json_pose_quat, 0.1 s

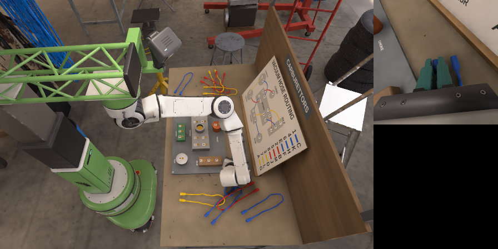R 791 -1 18, 30 72 -63, 92 -39 0, 12. Base. Camera 592 -493 1125, -5 55 -84, 100 0 -7
{"arm": {"position": [0.791, -0.001, 0.018], "rotation": [0.239, -0.753, -0.497, -0.360], "gripper": 0.012}, "base": [0.000, 0.000, 0.000]}

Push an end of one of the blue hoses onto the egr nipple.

{"arm": {"rotation": [0.238, -0.753, -0.497, -0.358], "gripper": 0.000}}
